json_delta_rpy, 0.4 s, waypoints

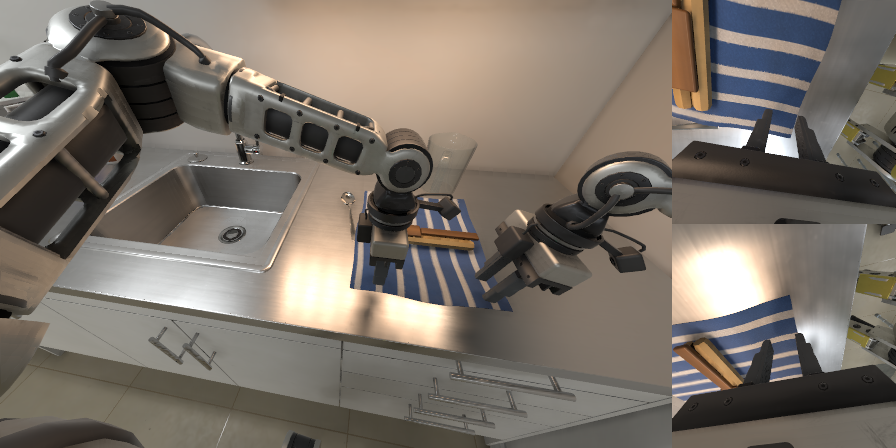R 397 -180 950, -2 24 -97, -100 -8 0, 32. L 386 4 950, 0 0 -100, -100 -8 0, 33. Base. Camera 121 20 1277, 73 18 -66, 24 -97 0

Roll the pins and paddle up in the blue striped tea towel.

{"right": {"position": {"x": 1.1, "y": 0.1, "z": -27.9}, "rotation": {"roll": 0.0, "pitch": 0.3, "yaw": 0.0}}, "left": {"position": {"x": 0.3, "y": -0.4, "z": -28.8}, "rotation": {"roll": 0.2, "pitch": 0.4, "yaw": 0.0}}}
